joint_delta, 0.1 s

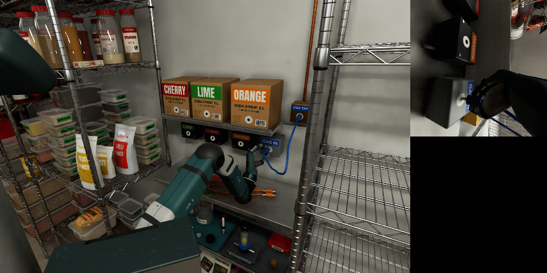R joints 56 54 94 -105 -47, 442 -584 1047, 11 -94 31, 48 33 81, 15, tips 14 32 124, 24 62 125, 7 61 125. Torso joints 526. Base. Camera -401 -65 1513, 90 -24 -37, -28 -96 -4

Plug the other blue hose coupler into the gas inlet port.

R499502499505501486t503524491i498489496m499489495 B500500500
